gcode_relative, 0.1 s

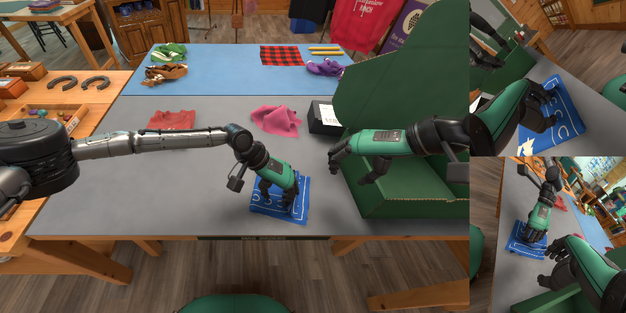R 391 -260 132, 0 0 -100, 57 82 0, 44, tips 15 17 124, 21 76 125, 4 76 125, -12 77 122, -28 79 110. L 397 -113 17, -1 -5 -100, 23 97 -5, 32, tips 15 -25 124, 21 -71 125, 4 -71 126, -12 -72 122, -28 -74 110. Base. Head 0 43. Camera 132 0 500, 65 0 -76, 0 -100 0

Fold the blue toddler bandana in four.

T1 G91 G1 X0.0 Y0.0 Z0.0 A0.0 B0.0 C0.0 S43.8
T2 G91 G1 X-0.5 Y-1.1 Z0.0 A0.4 B0.0 C0.0 S73.3
T2 M100 (thumb) -0.1 9.3 -1.1
T2 M100 (index) 0.0 -5.7 0.0
T2 M100 (middle) 0.0 -5.2 0.0
T2 M100 (ring) 0.0 -6.5 0.0
T2 M100 (little) -0.1 -4.8 -0.9
